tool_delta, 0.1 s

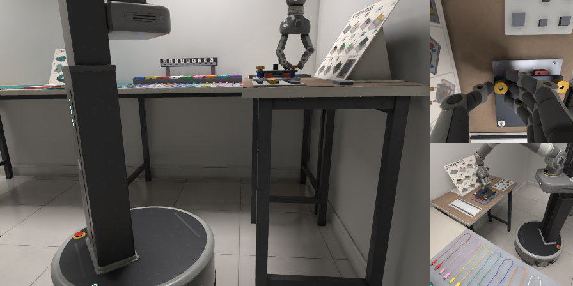R 309 -6 1169, 0 100 0, -98 0 17, 31, tips 0 -28 176, 30 17 176, 0 26 179, -30 18 177. Base. Camera 909, -1 26 97, 100 2 0

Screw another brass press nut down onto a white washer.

R501500499500500448511t500493499i500511501m500504499r500511501 B500500500
